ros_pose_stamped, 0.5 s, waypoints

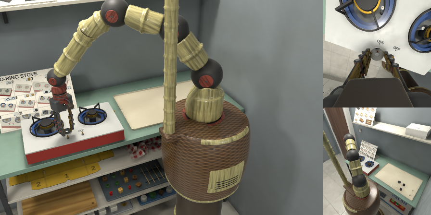R 379 552 141, 0 0 -100, 42 -91 0, 46. Base. Camera -943 639 1079, 76 -34 -55, -40 -92 1
pose: {position: {x: 0.3790, y: 0.5520, z: 0.1412}, orientation: {x: -0.977, y: -0.214, z: 0.001, w: 0.000}}
gripper: {position: 0.0455}
base: {forward: 0.0000, left: 0.0000, turn_left: 0.000}

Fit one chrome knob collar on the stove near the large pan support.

pose: {position: {x: 0.3785, y: 0.5527, z: 0.1063}, orientation: {x: -0.977, y: -0.213, z: 0.003, w: -0.002}}
gripper: {position: 0.0387}
base: {forward: 0.0001, left: 0.0001, turn_left: 0.000}
